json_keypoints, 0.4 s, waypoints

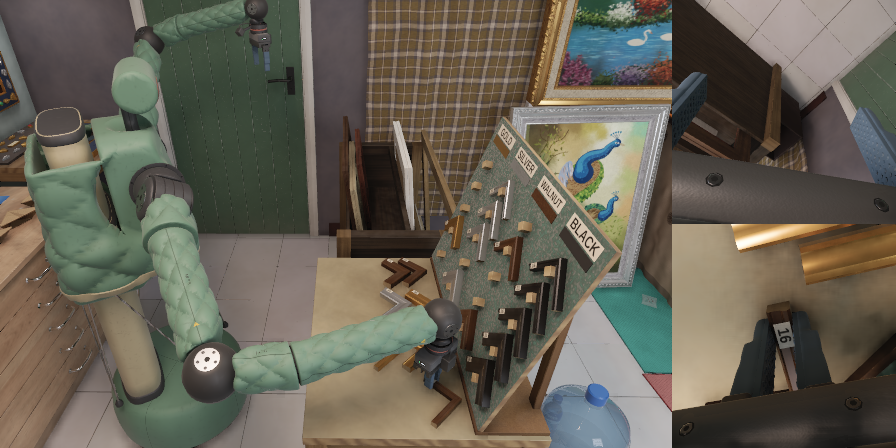R 529 -889 754, 0 0 -100, 96 27 0, 15. L 609 376 1240, 0 0 -100, 0 100 0, 110. Base. Camera -27 -1444 1689, 40 75 -54, 88 -47 -1
{"right": {"points": [529.4, -889.9, 874.4, 512.7, -894.3, 754.4, 546.2, -884.7, 754.4]}, "left": {"points": [609.1, 376.0, 1360.3, 608.7, 441.3, 1240.4, 608.8, 311.3, 1240.2]}, "base": [0.0, 0.0, 0.000]}

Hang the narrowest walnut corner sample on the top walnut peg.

{"right": {"points": [508.7, -861.7, 936.9, 517.6, -874.4, 817.5, 536.7, -868.8, 820.0]}, "left": {"points": [608.7, 376.2, 1360.5, 608.4, 441.3, 1240.5, 608.5, 311.3, 1240.4]}}
